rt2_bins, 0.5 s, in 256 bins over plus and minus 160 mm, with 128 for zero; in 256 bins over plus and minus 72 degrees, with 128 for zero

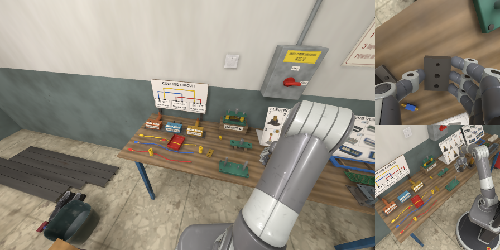R 474 -387 71, 1 1 -100, 73 69 2, 44, tips 0 -35 175, 30 32 178, 0 32 178, -30 32 178. Base. Camera 27 153 746, 78 -2 -63, -3 -100 0

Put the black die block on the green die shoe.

0 129 165 210 128 128 106 206 128 128 128 128 128 128 128 128 128 128 128 128 128 128 128
